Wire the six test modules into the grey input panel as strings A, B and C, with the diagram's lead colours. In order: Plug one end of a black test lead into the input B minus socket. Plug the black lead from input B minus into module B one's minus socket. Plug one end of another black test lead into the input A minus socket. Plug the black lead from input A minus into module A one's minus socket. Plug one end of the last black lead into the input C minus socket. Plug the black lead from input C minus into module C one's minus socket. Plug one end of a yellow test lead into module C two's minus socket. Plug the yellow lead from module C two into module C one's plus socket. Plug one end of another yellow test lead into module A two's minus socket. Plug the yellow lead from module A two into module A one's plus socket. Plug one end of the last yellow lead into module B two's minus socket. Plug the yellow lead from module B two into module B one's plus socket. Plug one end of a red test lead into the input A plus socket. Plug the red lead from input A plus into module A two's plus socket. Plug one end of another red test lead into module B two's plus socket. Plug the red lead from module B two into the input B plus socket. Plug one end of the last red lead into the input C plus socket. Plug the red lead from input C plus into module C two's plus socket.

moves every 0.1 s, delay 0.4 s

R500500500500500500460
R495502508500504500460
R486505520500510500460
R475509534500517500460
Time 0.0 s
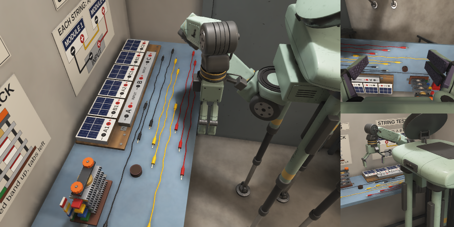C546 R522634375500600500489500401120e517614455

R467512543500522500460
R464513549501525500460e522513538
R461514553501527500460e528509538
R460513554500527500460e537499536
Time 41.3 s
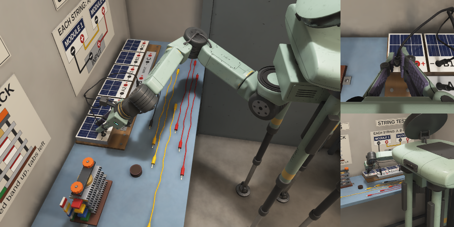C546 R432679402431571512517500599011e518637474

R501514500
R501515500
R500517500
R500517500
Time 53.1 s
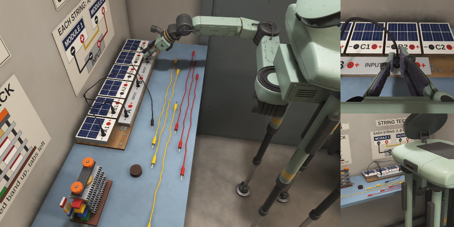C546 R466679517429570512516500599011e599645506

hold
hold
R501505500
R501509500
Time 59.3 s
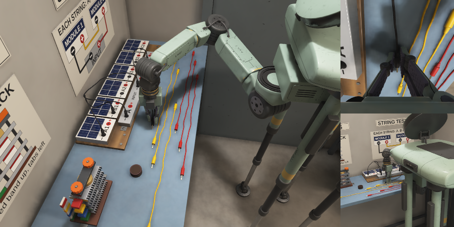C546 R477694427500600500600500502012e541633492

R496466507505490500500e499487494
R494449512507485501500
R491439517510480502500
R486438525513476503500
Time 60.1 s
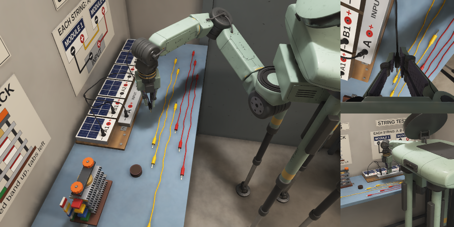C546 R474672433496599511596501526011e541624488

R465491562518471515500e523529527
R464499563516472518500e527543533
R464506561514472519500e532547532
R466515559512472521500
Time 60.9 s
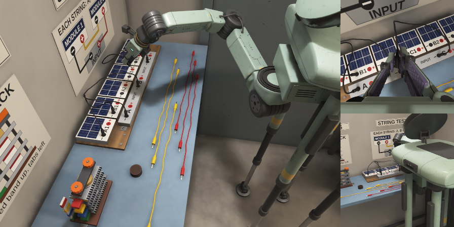C546 R449655475444577531548500588011e556631498

R497528503501493506500
R499516500
R500506500
hold
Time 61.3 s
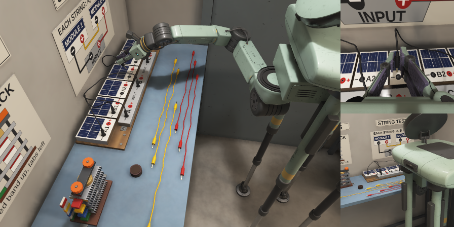C546 R441669489422560517521499598011e570653507

hold
R504505499
R508510499
R508511499
R504509500
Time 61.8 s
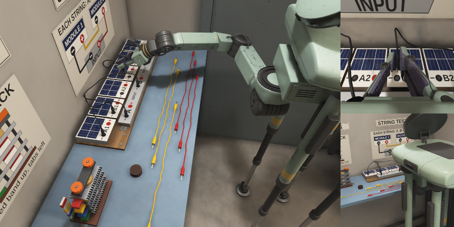C546 R440674489419557514517500599011e573661508

R501506500
R501506500
R501505500
R501506500
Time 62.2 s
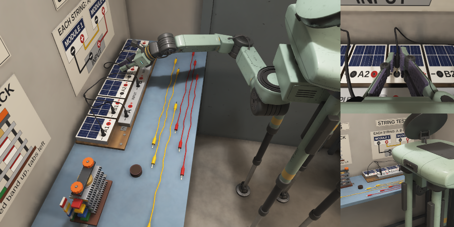C546 R443678489419557514517500599011e576664508

R501504500499500498500
R502503500499500496500
R504502499499500494500
R506501499499500493500
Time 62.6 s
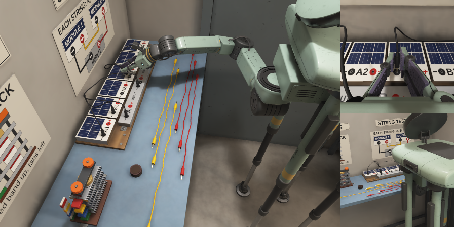C546 R443680489419557514517500599012e576665508

R506501499498500492500
R505501499498500492490
R506501499499500492500
R506501498499500493500
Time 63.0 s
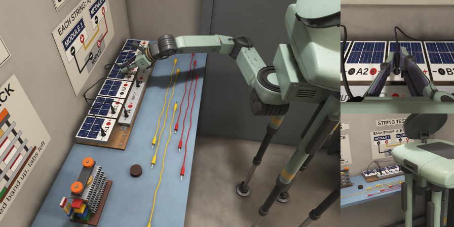C546 R444679489421559514517500599012e576664508

R505502499499500494500
R504502499499500495500
R503502499499500496500
hold
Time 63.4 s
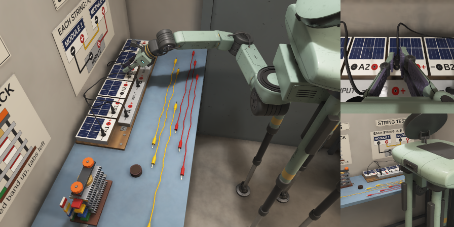C546 R446679489427567512516500599012e574659508

R501501500
hold
R501502500
R501505500
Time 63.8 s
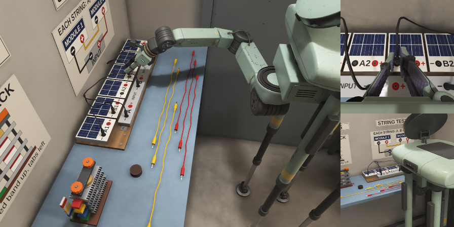C546 R447679488431571512516500599011e573656508

R501510500
R501513500
R501515500
R500515500
R500515501
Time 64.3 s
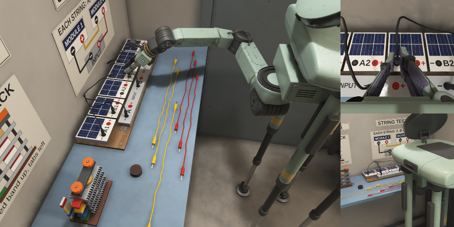C546 R447679488431571512516500599011e573656508

R500514501
R500513501
R500509501
R500505501
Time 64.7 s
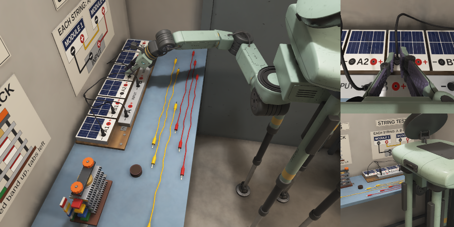C546 R447682488430570512516500599011e574659508

R500502501
R500500501
hold
hold
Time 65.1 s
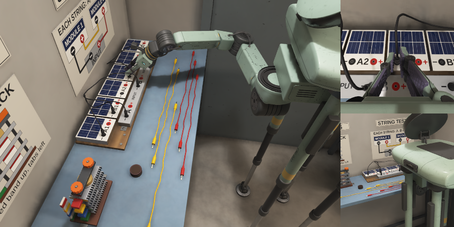C546 R447682488430570512516500599011e574659508

R500500501500500500510
R500500501500500500509
hold
hold
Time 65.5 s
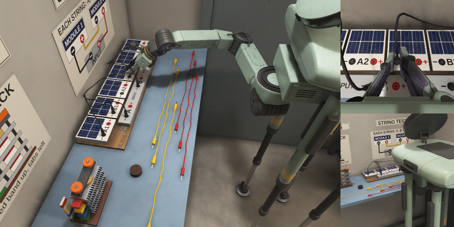C546 R447682488431572511516500599011e574658508

R503491499500500499500
R508477498500498498500
R516461499499495496500
R524450502499491494500
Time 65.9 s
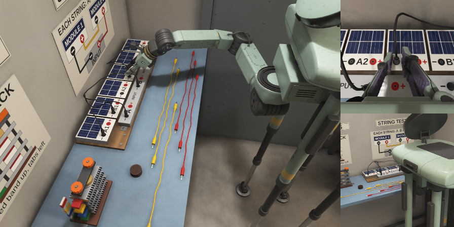C546 R447682489431572511516500599020e574658508

R533448510499485490500
R540454518500478487500
R544465526501472485500
R545478531502469484500
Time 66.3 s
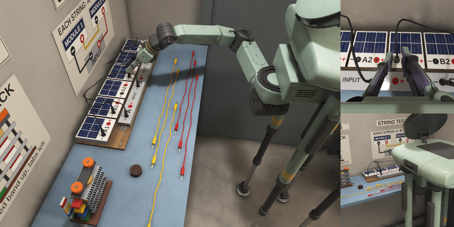C546 R451674488433574509513500599020e575653508

R544489534504469484500
R543496537506469484500
R542502537507468485500e496480495
R541507537508468486500e502471492
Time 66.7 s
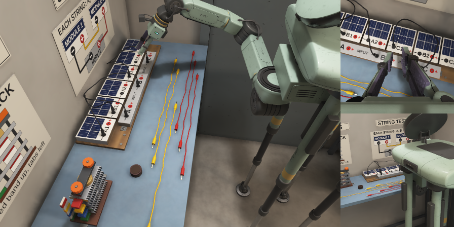C546 R466655495446584493485499599020e580644507

R539514536510468487500e505477493
R534521532512469489500e506487496
R528533527512469491500e510496499
R524544523512469493500e514506502
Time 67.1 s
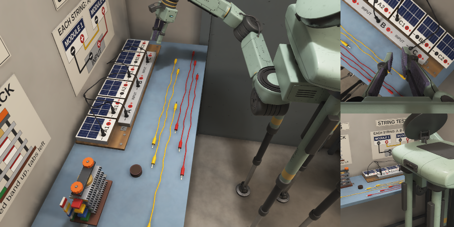C546 R483652510470593481445499584020e579639506

R516549515510473495500
R509550509508478496500
R503542503506484498500
R501531501504490499500
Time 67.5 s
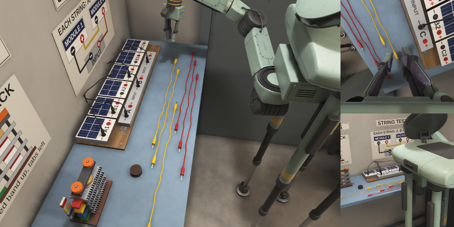C546 R497661523492599488414500551020e582632504

R500519500502494500500
hold
R500502500
hold
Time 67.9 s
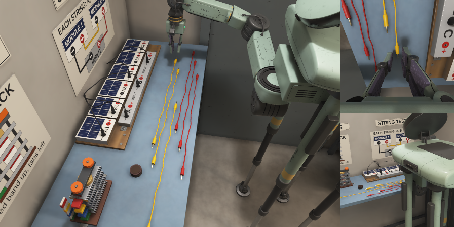C546 R501680528500600498402500522020e586639506

hold
R500505498
R499510497
R499514496
R499515496
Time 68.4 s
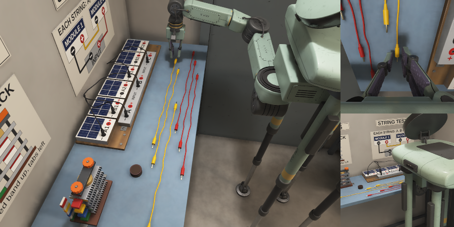C546 R501685528500600500401500517020e587642506

R499515496
R500513497
R500510499
R500507500
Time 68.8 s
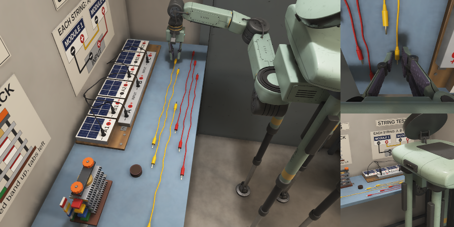C546 R501688527500600500401500517020e588643507

hold
R500501500500500500488
hold
hold
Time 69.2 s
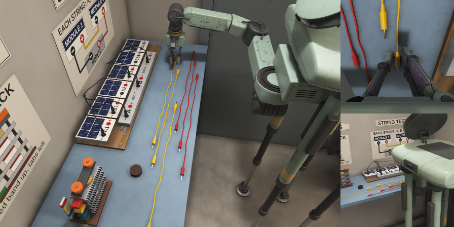C546 R501693525500600500401500517020e589646507

hold
hold
hold
R499497500
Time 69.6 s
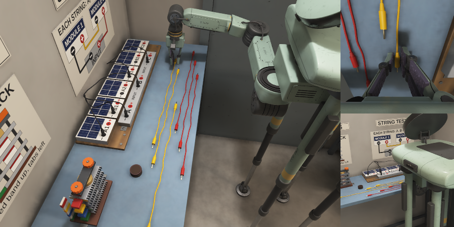C546 R501694526500600500401500517013e589646507

R497485501498505500500
R494469502496511501500
R490452504494517502500
R487443505492521503500
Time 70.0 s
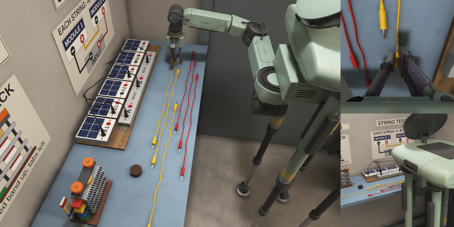C546 R501694526500600500401500517011e589646507

R481442507490524505500
R475446510488527507500
R470457512487529509500
R466466514487530511500
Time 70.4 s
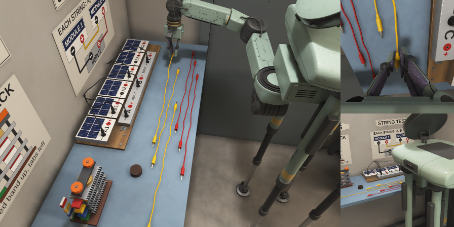C546 R497677527497600492407500537011e583639506

R464479516489528513500
R461485518489528516500
R459493519490528517500
R459498519492528518500
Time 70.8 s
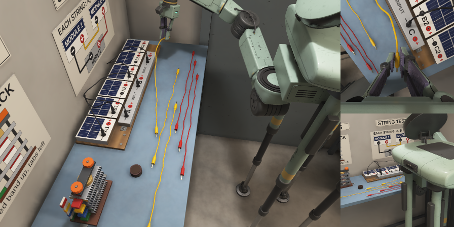C546 R488660530483596480425501566011e574634504

R459504518495528519500
R460510519496529520500
R463519519497528520500
R468527517499526519500
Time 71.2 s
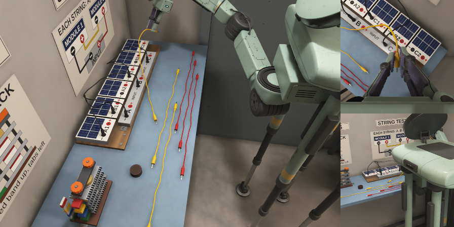C546 R472654537455586477456501590011e567636503

R476535512501522516500
R484537507501517513500
R492533503501511509500
R497525501501506505500
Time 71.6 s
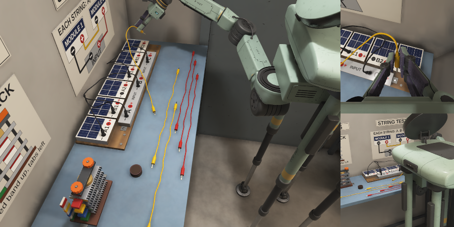C546 R456659544429570495494500600011e573644506

R499514500501503502500
R500506500
hold
hold
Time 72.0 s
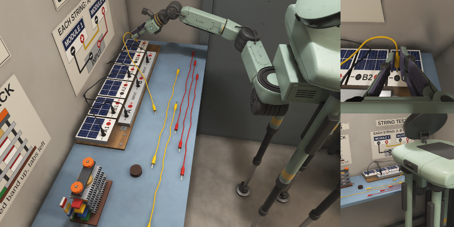C546 R450673547419558513516500599011e582655508

R501501500
R504505499
R508509499
R508509499
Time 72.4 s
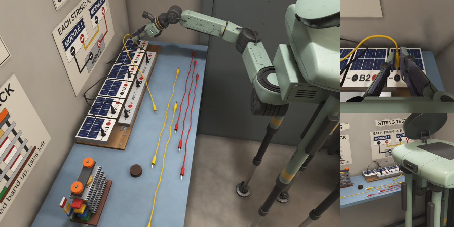C546 R450675547419557514517500599011e583656508

R505508499
R502507499
R501507500
R500506500
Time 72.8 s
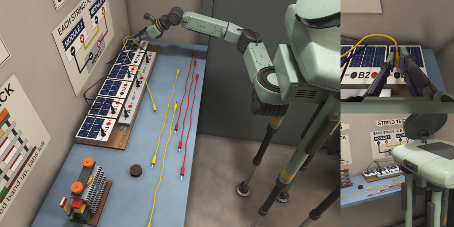C546 R452677547419557514517500599011e585657509

R500505500
R501503500500500498500
R502502499499500496500
R504501499498500494500
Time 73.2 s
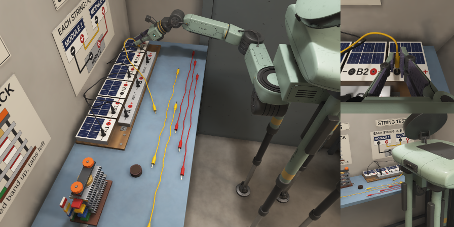C546 R453680547419557514517500599011e587659509

R506500499498500493500
R506500499498500493500
R505501499499500493490
R506501498499500492500
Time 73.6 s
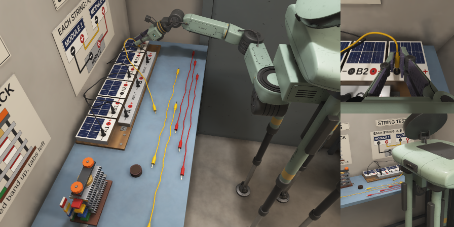C546 R453680547420559514517500599011e586658509

R506501499498500492500
R505502499498500493500
R504502499499500495500
R503502499
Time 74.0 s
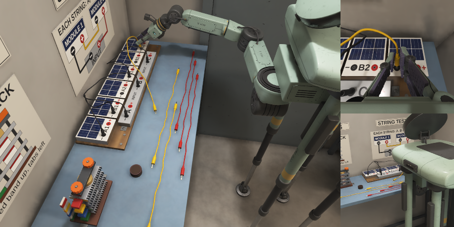C546 R455679546425565513516500599012e585654508

hold
hold
hold
R501505500
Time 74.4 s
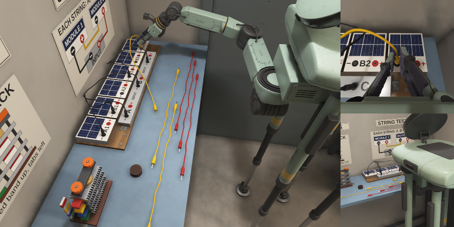C546 R457679546431571512517500599011e583651508

R501510500
R501513500
R501513500
R500515500
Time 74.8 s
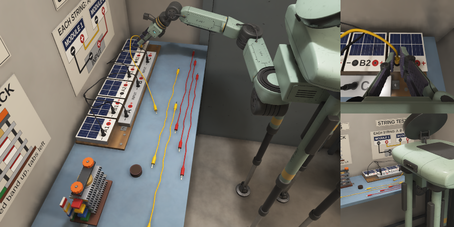C546 R457679546431571512517500599011e583651508

R500515500
hold
R500513501
R500509501
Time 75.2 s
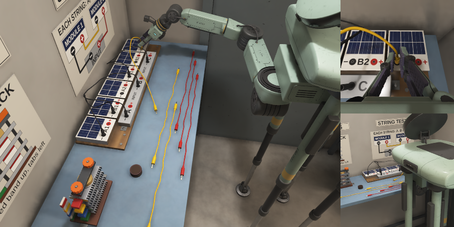C546 R457682546430571512517499599011e584652508

R500505501
R500503500
R500501500
R500500500
hold
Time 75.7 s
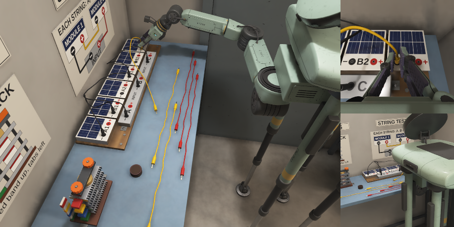C546 R457682546430570512516499599011e584653508

hold
R500500501500500500510
R500500501500500500509
R500500500
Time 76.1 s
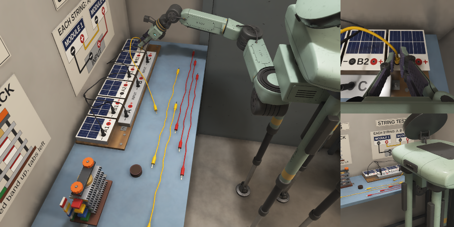C546 R457682546431572512516500599011e583652508

hold
R503492499500501499500
R508478499499502498500
R513461494499503497500
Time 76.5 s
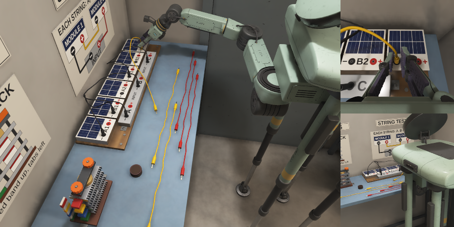C546 R457682546431572512517500599019e583652508

R518450488499505495500
R520448477498508493500
R520451464497512491500
R516465451496514489500e501464488
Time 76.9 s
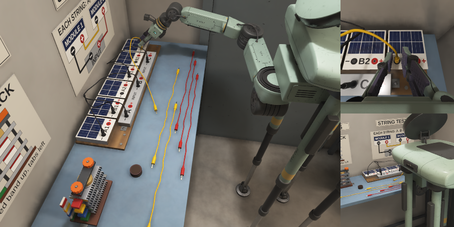C546 R458678546432573512518500598020e584649508

R513477440496516488500e493480493
R510489435495517489500e484493498
R507496433494518489500e477498499
R506500431493518490500e470497498
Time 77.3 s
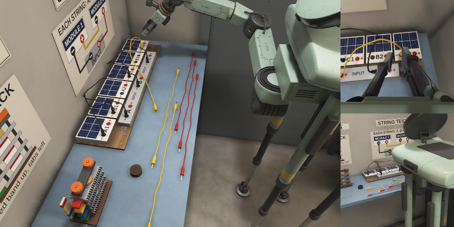C546 R466659537440578517528500596020e587633504

R506501431493517490500e466497497
R506501432492517490500e466491493
R505501432492517491500
R505503432491517491500
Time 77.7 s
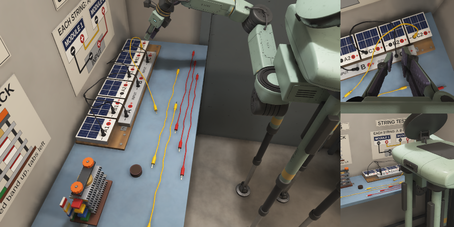C546 R472652509460588525553500585020e580627502

R506504430490518492500
R506511433489519492500
R505522438489520493500
R504536447488521494500
